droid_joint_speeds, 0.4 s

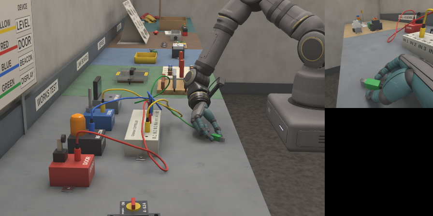R joints 46 53 30 114 36 53 -82, 348 77 871, -58 50 -64, 66 75 0, 14, tips 13 20 105, 13 58 105, 5 36 62. Torso joints 588. Base. Camera 461 1190 1290, 3 -96 -29, -100 -3 1

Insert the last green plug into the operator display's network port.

[0.00, 0.00, 0.00, 0.00, 0.00, 0.00, 0.00, 0.96, 0.000, 0.019, 0.000, 0.001, -0.023, 0.001, 0.000, 0.000, 0.000, 0.000, 0.000, 0.000, 0.000]
